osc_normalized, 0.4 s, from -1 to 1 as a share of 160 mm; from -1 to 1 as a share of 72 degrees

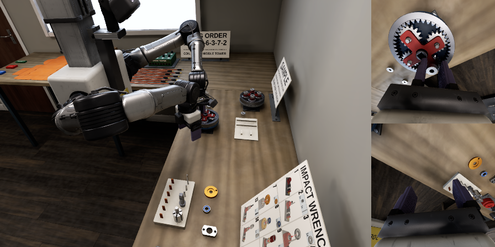R 447 -128 181, 0 1 -100, 71 -70 -1, 79. L 435 126 93, 0 0 -100, -70 -71 0, 28. Base. Camera 622 -770 727, -22 76 -61, 97 22 -8

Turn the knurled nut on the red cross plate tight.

[0.000, 0.000, 0.000, 0.000, 0.000, 0.000, -0.69, -0.011, 0.092, -0.001, 0.000, 0.000, 0.000, 0.43, 0.000, 0.000, 0.000]
